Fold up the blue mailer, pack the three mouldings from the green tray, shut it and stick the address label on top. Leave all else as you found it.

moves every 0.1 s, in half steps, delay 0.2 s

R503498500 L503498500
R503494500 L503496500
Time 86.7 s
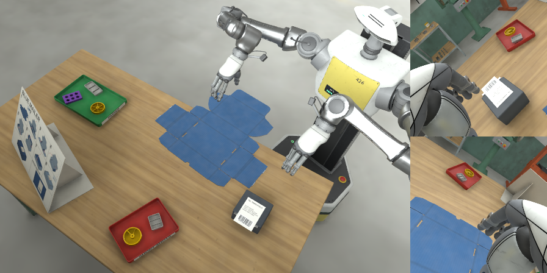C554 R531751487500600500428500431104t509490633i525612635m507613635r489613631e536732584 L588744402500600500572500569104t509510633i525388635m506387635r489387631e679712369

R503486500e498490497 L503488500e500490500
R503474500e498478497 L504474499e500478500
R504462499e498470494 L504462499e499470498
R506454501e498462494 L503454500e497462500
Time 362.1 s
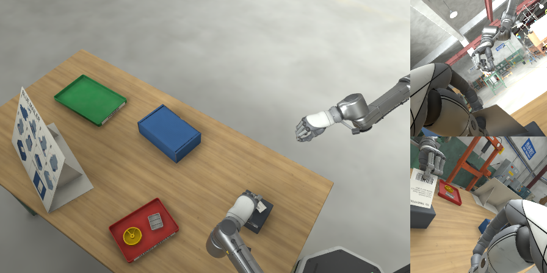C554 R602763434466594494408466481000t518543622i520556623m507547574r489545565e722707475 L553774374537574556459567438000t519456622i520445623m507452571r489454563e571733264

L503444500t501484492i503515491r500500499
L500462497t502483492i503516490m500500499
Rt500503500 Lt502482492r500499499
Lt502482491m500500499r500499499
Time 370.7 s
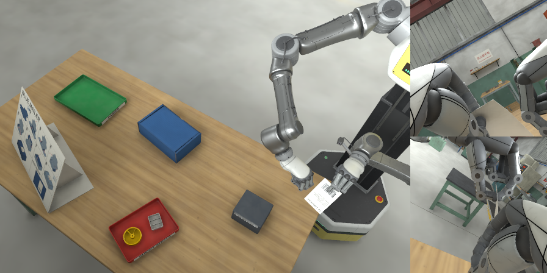C554 R599777392520596481568472432000t518543622i520556623m507547574r489545565e582704496 L618761379450570449537570561000t519455622i520445623m507451568r489453560e734762390

Lt499483491 B501497501
Rt500501499 Lt499483491 B503492501
Ri500499499 Lt499483491 B505485501
Lt499482492 B506479501
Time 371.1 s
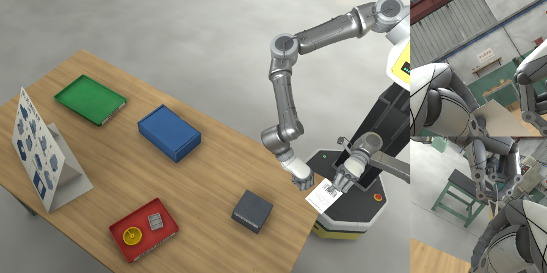C554 R599777391519596481569473433000t518543622i520556623m507547574r489545565e580704497 L618761378450570449537570561000t519455622i520445623m507451568r489453560e733762392

Rt500502500 Lt499482492 B508473502
Lt499482491 B510468503
Lt499483491 B512463503
Ri500498499 Lt499483491 B514459503
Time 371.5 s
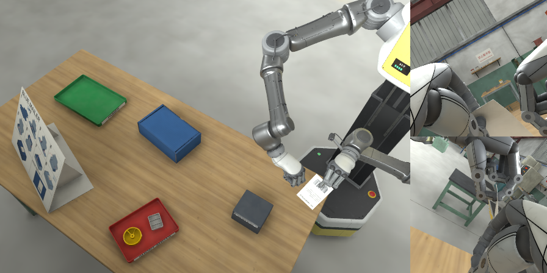C554 R589777397520596481569473433000t518542622i520556623m507547574r489545565e570704502 L608761384451570449537570561000t519455622i520445624m507451568r489453560e723762398

Lt499482491 B515454504
Lt499482492 B516450504
Ri501498499 Lt499482491 B517446504
Lt498483491 B519442504
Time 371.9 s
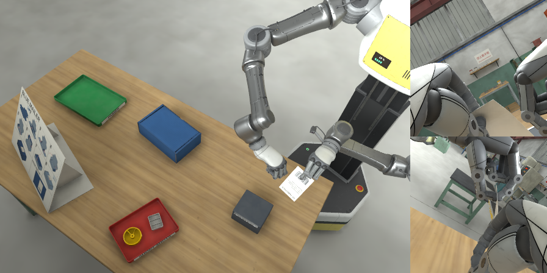C554 R572777405520596481570473434000t518543622i520556623m507547574r489545565e552704510 L590761393451571448536570562000t519455622i520445623m507451568r489453560e706762408

Lt498483491 B520439505
Lt498482491 B520437505
Lt498482492 B521435505
Rt500502499 Lt498482492 B522433506
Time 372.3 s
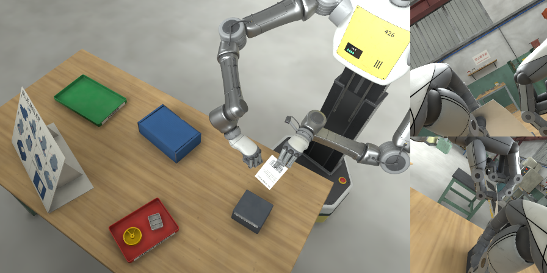C554 R548777417520596482571473435000t518543622i520556623m507547574r489545565e527704521 L567761405452571448535570562000t519456622i520445623m507451568r489453560e682762421

Lt498482491 B522432506
Lt498483491 B522431505
Lt498483491 B522431505
Ri500497499 Lt498482491 B522431506
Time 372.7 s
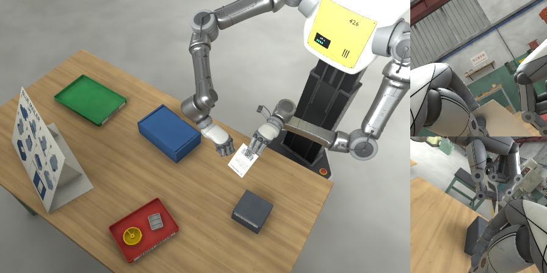C554 R522777429521596482572473436000t518543622i520556623m507547574r489545565e499704533 L541761417453570447534570563000t519456622i520445623m507451568r489453560e656762436

Lt498482492 B522432506
Lt498482491 B522433505
Lt498482491 B521435505
Ri500498499 Lt498483491 B520438505
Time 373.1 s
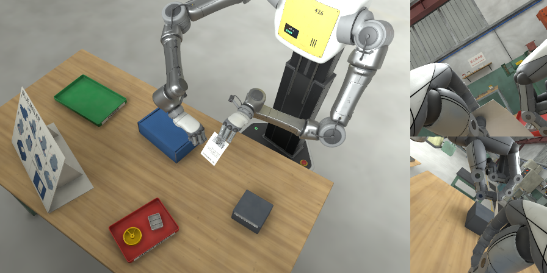C554 R495777441521596482573472437000t518543622i520555623m507547574r489545565e471704545 L515761430454570446533570563000t519455622i520445623m507451568r489453560e629762450

Lt498482491 B519441505
Lt498482491 B518443504
Lt498482491 B517447504
Lt498482491 B516451504
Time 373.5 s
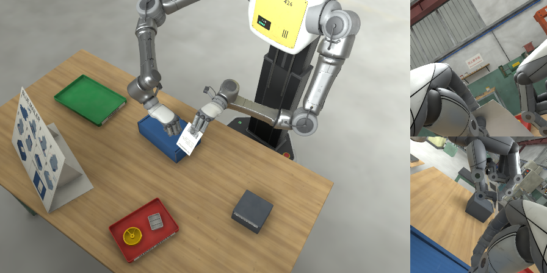C554 R472777451521596482574472439000t518543622i520556623m507547574r489545565e445704555 L491761440455570445532570564000t519456622i520445623m507451568r489453560e606762462

Lt498482491 B514455504
Lt498482491 B513460503
Lt498482491i504518488 B511465503
Lt498482491 B509470502
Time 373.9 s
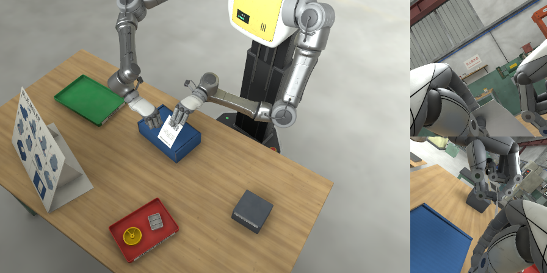C554 R454777459522596483575472439000t518543622i520556623m507547574r489545565e426704562 L473761448456571445531570564000t519456622i520445623m507451568r489453560e587762471

Lt498482491 B508476502
Lt498482491 B506482501
Lt498482491 B504487501
Lt498482491 B502493501
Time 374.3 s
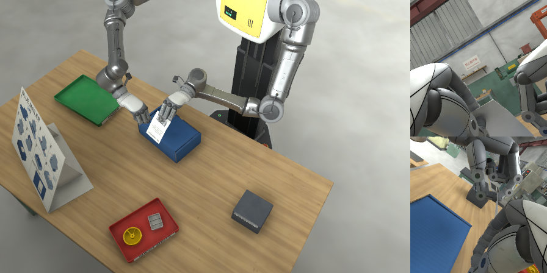C554 R444777463522596483575472440000t518543622i520556623m507547574r489545565e416704565 L463761452456570444531570564000t519456622i520445623m507451568r489453560e577762476

Lt498482491
Lt498482491
Lt498482491
Lt497482491
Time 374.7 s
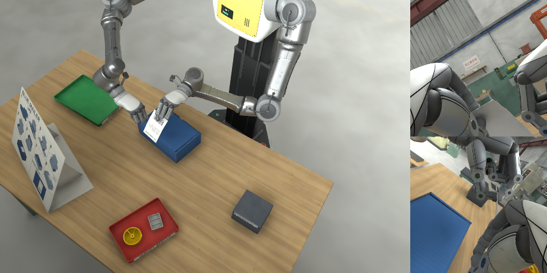C554 R442777463522596483575472440000t518543622i520556623m507547574r489545565e414704566 L462761452456570444531570564000t519456622i520445623m507451568r489453560e576762476

Lt497483491
Lt497482491
Lt497482491
Lt497482491
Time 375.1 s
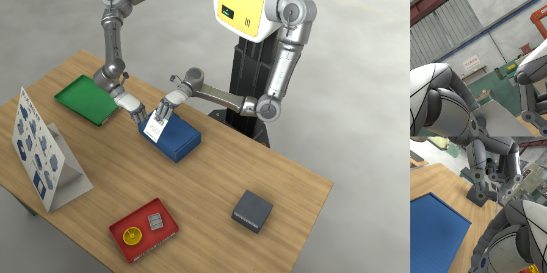C554 R442777463522596483575472440000t518543622i520556623m507547574r489545565e414704566 L462761452456571444531570564000t519456622i520445623m507451568r489453560e576762476

Lt497482491
Lt497482491
R508504517500502500500 L507504515500502500500t497482491
R518518547500504500500 L514516542500506500500t497482491
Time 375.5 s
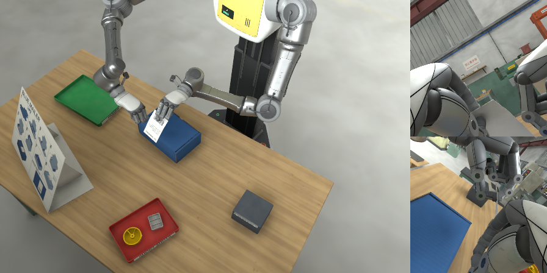C554 R442777463522596483575472440000t518543622i520556623m507547574r489545565e414704566 L462761452456570445531570564000t519456622i520445623m507451568r489453560e576762476

R524528572500506500500 L521524564500508500500t497482491
R527530582498508501500e484498565 L523526573500508500500t497482491e521514524
R522524566498506501500 L519522558500506500500t497482491
R511512532500504500500 L511512527t497482491
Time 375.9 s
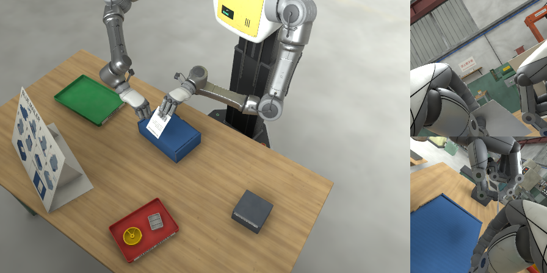C554 R447783477520596482572473437000t518543622i520556623m507547574r489545565e411704578 L466766465453571447534570563000t519456622i520445623m507451568r489453560e580765481

Lt497482491
Lt497482491
Lt497482491
R504496502 Lt497482491
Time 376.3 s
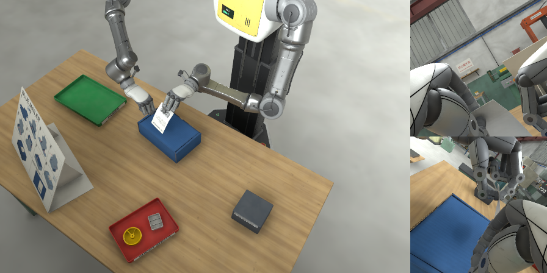C554 R448785480520596481571473435000t518543622i520556623m507547574r489545565e410704582 L466768468453571448535570563000t519456622i520445623m507451568r489453560e581766483

Lt497482491
R505496504 L502498503t497482491
L504498502t497482491
Lt497482491
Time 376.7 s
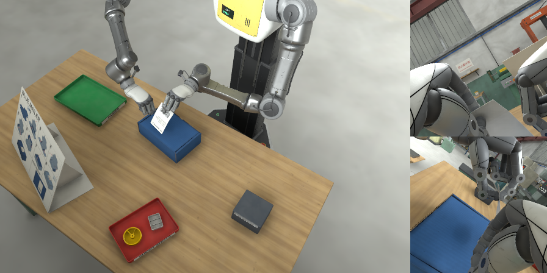C554 R448784481520596481571472435000t518543622i520556623m507547574r489545565e410704582 L467767468453571448535570563000t519456622i520445623m507451568r489453560e581766483

Ri500499499 L503498500t497482491
Lt497482491
Lt497482491
Ri501498499 L501508502500498500500t497482491
L500518503500492500500t497482491
L498522504500490500500t497482491
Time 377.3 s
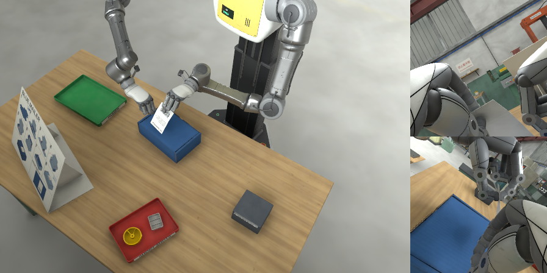C554 R448784481520596481571473435000t518543622i520556623m507547574r489545565e410704582 L467768468453571447535570563000t519456622i520445623m507451568r489453560e581766484

L498522504498490501500t497482491
L498522504500490500500t497482491
R504496499 L499522506500490500500t497482491
R510494487 L510522513498494501500t497482491
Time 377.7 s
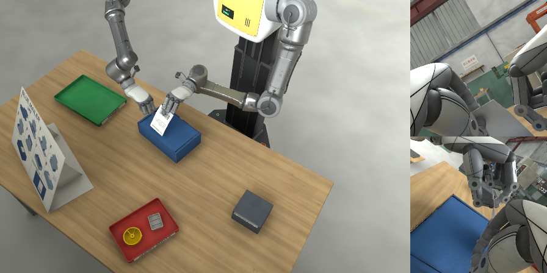C554 R448784481520596481571473435000t518543622i520556623m507547574r489545565e410704582 L466773469456570444530570565000t519456622i520445623m507451568r489453560e578768488

R519494473 L521524521497498502500t497482491e512504506
R523492465 L525528523497500502500t497482491
R523492465 L524532522497500502500t496482491
R523492467500500500500 L520536520497500502500t496482491
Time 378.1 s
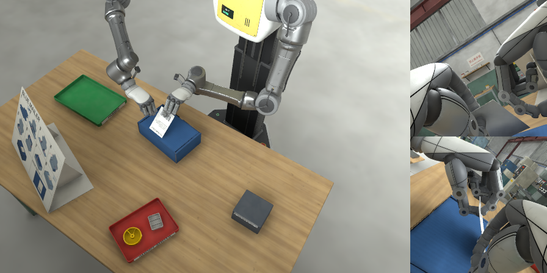C554 R450783477520596481571472436000t518543622i520556623m507547574r489545565e411704577 L468778472458569441527571565000t519456622i520445623m507451568r489453560e580769491

R523494467 L515536516497500502500t496482491
R532510463500500500500e516510455 L510524510t496482491
R541526461e521516449 Lt496482491
R531536474 Lt496482491
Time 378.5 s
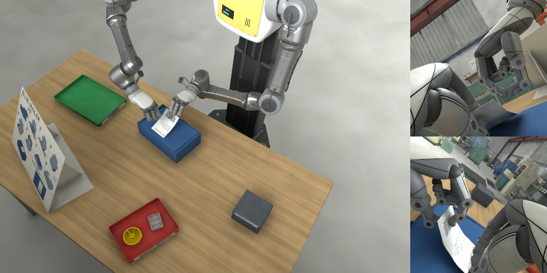C554 R455783469520596482571472435000t518543622i520556623m507547574r489545565e413705569 L472786476457567439526573563000t519456622i520445623m507451568r489453560e583770494

R514540492 Lt496482491
R504534502 Lt496482491
R502526503 Lt496482491
R501514502 Lt496482491
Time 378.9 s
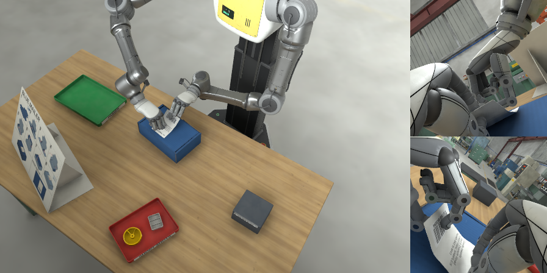C554 R460791465521596482571473435000t518543622i520556623m507547574r489545565e417710565 L472787476457567440526573563000t519456622i520445623m507451568r489453560e583770494

Rt501504499i501494497 Lt496482491
Rt503514495i503485491 Lt496482491
Rt505523489i505477483m500500498r500500499 Lt496482491
Rt505522488m500500497r500501497 Lt496482491
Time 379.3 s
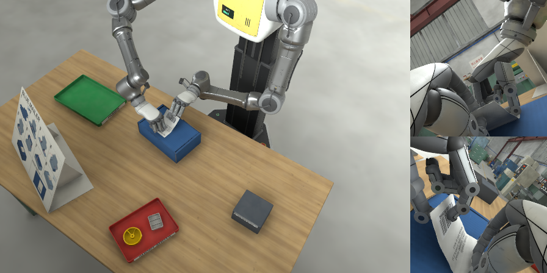C554 R460793465520596482571473435000t519544621i521556623m507547574r489545565e417712565 L472786476457567440526573563000t519456622i520445623m507451568r489453560e583770494

Rt503516492i504483488m500500497 Lt496482491
Rt502510495i503489493m500500497r500501497 Lt496482491
Rt501504498i502495497m500500497r500501497 Lt496482491
Rt500498500i501501500m500500497 L502500499t496482491
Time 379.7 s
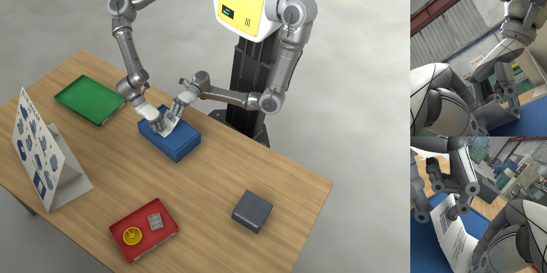C554 R460793465520596482571473435000t519544620i520554622m507547570r489546562e417712565 L472786476457567440526573563000t519456622i520445623m507451568r489453560e583770494

Rt499497501i500503501m500501498r500501498 Lt496482491
Rm500501501r500499501 Lt496482491
Rt500501500i500498498m500500504r500499503 Lt496482491
Rt502510495i503487491r500498504 Lt496482491
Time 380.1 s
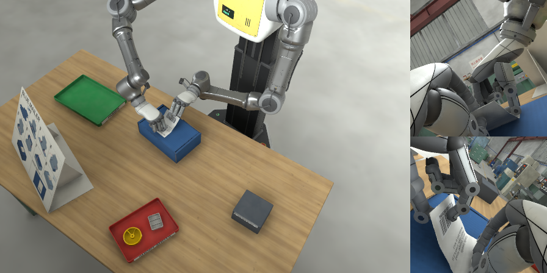C554 R460793465520596482571473435000t519543620i520558623m507548568r489547560e417712564 L472787476457567440526573563000t519456622i520445623m507451568r489453560e583770494

Rt504520490i505479484m500500502r500500502 Lt496482491
Rt504519489m500501498r500501498 Lt497490496i502510494
Rt503513494i504487491m500500497r500501497 Lt500499500i500501500
Rt502507497i503493495m500500497 Lt500501500i500499500
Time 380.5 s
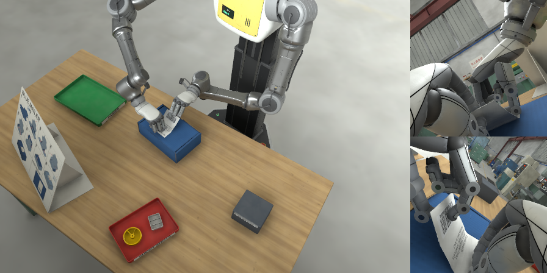C554 R460793465520596482571473435000t519545619i520555620m507548571r489546563e417712564 L472787476457567440526573563000t519456622i520445623m507451568r489453560e583770494

Rt500501500i502498499m500501497r500501497 Lt500501500
Rt499495502i500504502m500501497 Lt500501500i500499500
Rt499494502i496505502m500501499r500501499 Lt500501500i500499500
Rt499497501i498501500m500499503r500499503 Lt499505500i499495500
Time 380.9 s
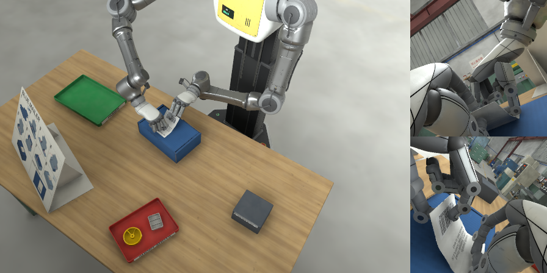C554 R460793465520596482571473435000t519544619i523556621m507549566r489547559e417712564 L472787476457567440526573563000t518457622i520443624m507451568r489453560e583770494

Rt502509496i501487492m500499505r500498505 Lt499510500i499490500m500502504r500502505
Rt504520490i504478485r500499503 L502498499t497515500i498488500m500501506
Rt504521489i505479485m500500501 Lt497518500i498488500m500501507r500501507
Rt504516493i505485490m500500497r500501497 Lt497519499i498489500m500500507r500501506
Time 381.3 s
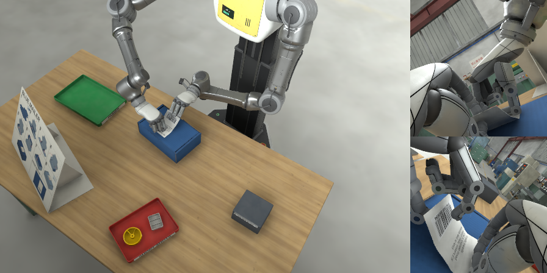C554 R460793465520596482571473435000t519544619i520555620m507548570r489545563e417711564 L472787476457567440526573563007t517466622i519434624m507452571r489455564e583770494

Rt502510496i503490494 Lt498515499m500500506r500501505
Rt501504499i503495498 Lm500500504r500501504
Rt499498501i501501501m500501497r500501498
Rt499494502i501505502 L508504507t498512499i499496500m500500501
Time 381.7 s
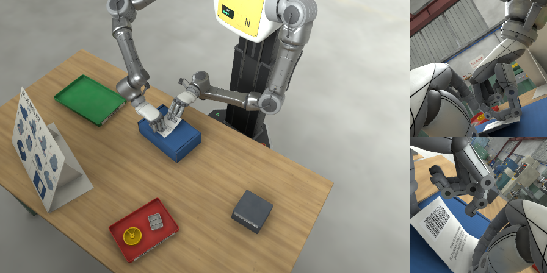C554 R460793465520596482571473435000t519545619i520555620m507548567r489546560e417711564 L471786475457567440526573563024t515479622i517424624m507452579r489456570e582770493

Rm500501501r500500501 L517506515t498513499
Rt501503498i501495496m500499505r500498504 L523506523t498513499i500496500
Rt503515493i503483489 L528506527t498514499
Rt504522489i504477484m500500502r500499502 L537500532t498514499
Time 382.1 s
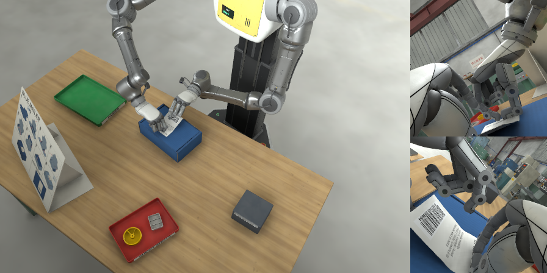C554 R460793465520596482571473435000t519543619i522558621m507549568r489546560e417711564 L473786478457567440525573564027t515480622i517420624m507453580r489456571e584771495

R501502502t504518491i504481487m500501498r500501498 L556486540t498514499e542504506
Rt502512494i504487492m500500497 L558478536
Rt501506498i503492496m500501497r500501497 L535486519t499508500
Rt500500501i502497499m500501497r500501498 L509496506t500500501
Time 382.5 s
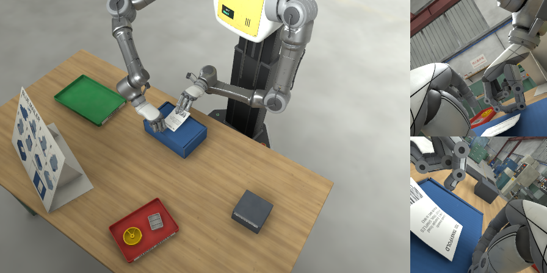C554 R460793465520596482571473435000t519546618i520556620m507549568r489546561e417711564 L483783485457567440526573563040t513492621i517419624m507453580r489456571e592772497

Rt499494502i501503502m500501497r500501498 Lt501497501
Rt499493502i497505502m499500500r500501500 Lt501494501
Ri498503502m500499504r500499503 Lt501493501
Rt500498500i500497498m500498506r500498505 Lt501493501
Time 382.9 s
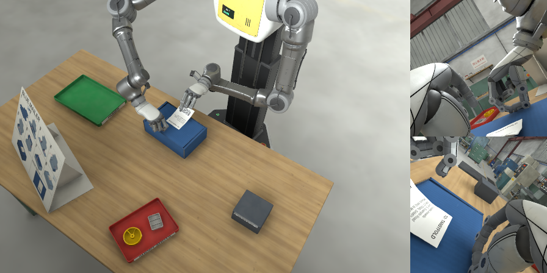C554 R460793465520596482571473435000t519544619i522559622m507549565r489547559e417711564 L484783485457567440526573563038t513490622i517419624m507453580r489456571e592772497

Rt502510495i502485491m500499506 Lt501493500
Rt504520490i504476483m500500502r500499502 Lt501494500
Rt504518492i505481488m500501498r500501498
Rt502512495i504487493m500500497 Lt501497500
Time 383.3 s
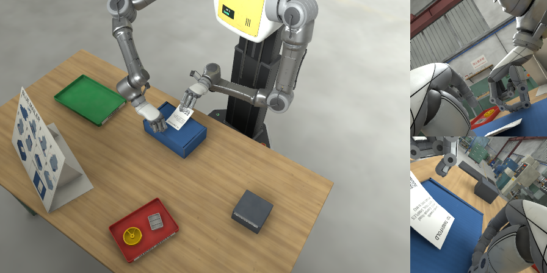C554 R460793465520596482571473435000t519545618i520555620m507548571r489545563e417711564 L484783485457567440526573563030t514482622i517419624m507453580r489456571e592772497

Rt501506498i503493497m500500497r500501497
Rt500499500i502499499m500501497r500501497
Rt499493502i501504502m500501497
Ri498504502m500501500r500501500 Lt500501500i500501499
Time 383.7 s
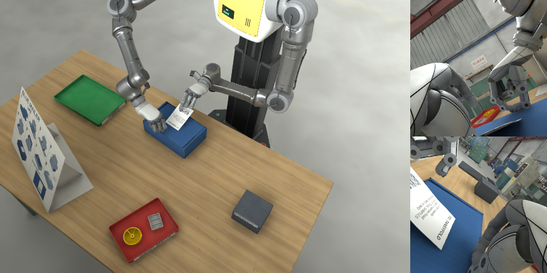C554 R460793465520596482571473435000t519545619i523556621m507548568r489547560e417711564 L484783485457567440526573563027t515479622i517419624m507453580r489456571e592772497

Rm500499503r500499503 Lt500502500i500504499
Rt500501500i500495498m500499506r500498505 Li501508500
Rt502512495i502483490 Li501510500
Rt505522489i505475482m500500501r500499501 Lt500497500i500501500
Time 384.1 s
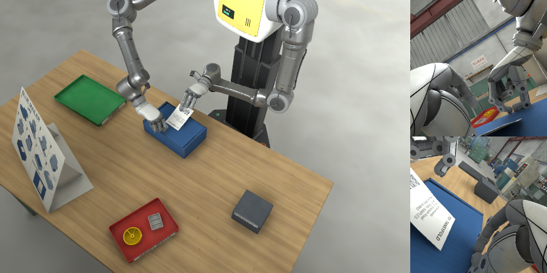C554 R460793465520596482571473435000t519544619i522559622m507548569r489546562e417711564 L484783485457567440526573563027t515481622i517423623m507453580r489456571e592772497

Rt504518491i505480486m500500497r500501497 Lt501490499i501503498m500500498r500500497
Rt503513494i504487491r500501497 Lt501483496i501508495m500500496
Rt501507497i503492495m500500497r500501497 Lt501482496i502514494r500500497
Rt500501500i502498499m500501497r500501497 Lt500488497i502510496m500500497r500500497
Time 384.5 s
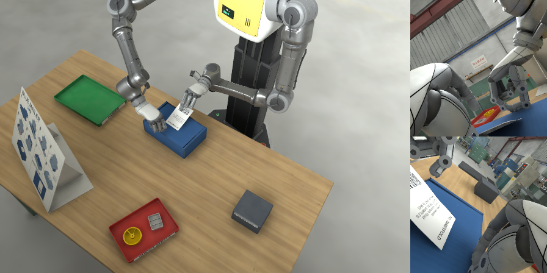C554 R460793465520596482571473435000t519545619i520555620m507548569r489546561e417711564 L484783485457567440526573563015t516472621i518429621m507452578r489456569e592772497

Rt499494502i500504502 Lt501486497i502512497m500500497r500500497
Rm500501500r500500501 Lt500489498i501509499m500500497r500500497
Rm500499503r500499504 L504500502t498509504i498491506m500501504r500500505
Rt500500499i500495497m500499505r500498505 L506502505t498512506i498489507m499500507
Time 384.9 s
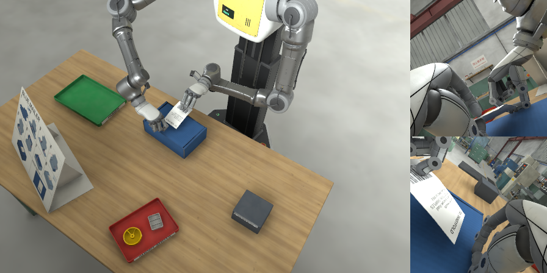C554 R460793465520596482571473435000t519544620i522559622m507549566r489547558e417711564 L484783485457567440526573563000t519457618i520443618m507453574r489456566e592772497

Rt503512494i503484490m500499505 L505502506t499502502i500498503m499500505r500500504
Rt505521489i505477483m500500502r500500501 Lt501487496i502513495m500499498r500499498
Rt504517491i505482487m500501497r500501498 Lt502479492i503519490m500500496r500500497
Rt502511495i504488492m500500497r500501497 Lt501485493r500500497
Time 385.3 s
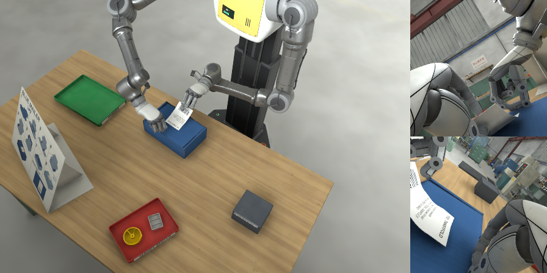C554 R460793465520596482571473435000t519545619i520555620m507548572r489545563e417711564 L485783486457567440526573563000t518461621i520439622m507453579r489456570e593772498

Rt501505498i503493496m500500497 Lt501486495i502512494m500500497r500500497
Rt500499501i502499500m500501497r500501497 Lt500487496i502512495m500500497r500500497
Rt499493503i501505503m500501497 Lt501487496m500500497r500500497
Rm499500500r500501500 Lt501486494i501514493m500500497r500499497
